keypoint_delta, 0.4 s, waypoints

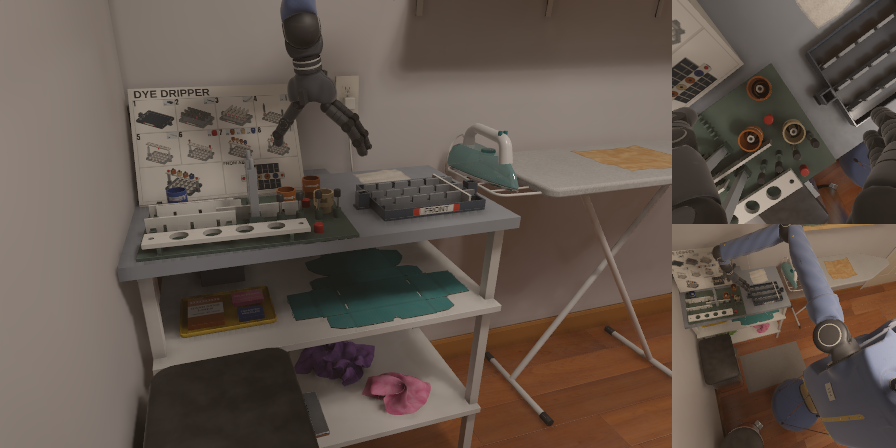R -37 251 1050, 12 97 22, 92 -2 -39, 152, tips 0 -111 164, 15 109 165, -15 110 165. Base. Camera 402, 0 39 92, 100 0 0

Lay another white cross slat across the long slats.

R371474469466499451493501564i500500500m500500500
